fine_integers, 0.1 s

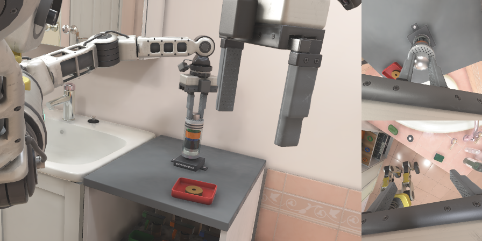R 310 -347 364, 0 0 -100, 0 -100 0, 110. L 564 331 173, 0 0 -100, 100 7 0, 29. Base. Camera 96 -659 453, 38 89 -27, 93 -36 11
30996,-34697,36377,31408,-12,6,11000,56371,33067,17342,21406,22987,-7,2861,0,0,0

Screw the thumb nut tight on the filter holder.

30998,-34743,36362,31413,-12,4,11000,56422,32872,17347,26172,17371,-5,58,0,-8,-2
